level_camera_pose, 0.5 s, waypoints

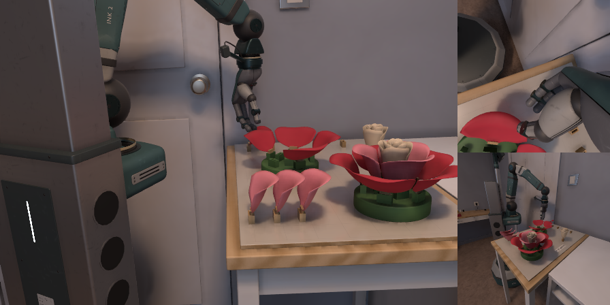R 51 219 1032, 28 80 -53, -38 60 70, 26, tips 15 26 125, 21 67 125, 4 67 125. Base. Camera 329, -1 27 96, 100 5 0
R513555508528580447462560570026t500500500i500500500m500500500 B500500500

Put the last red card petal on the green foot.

R519555518483580442523560576027m500499500
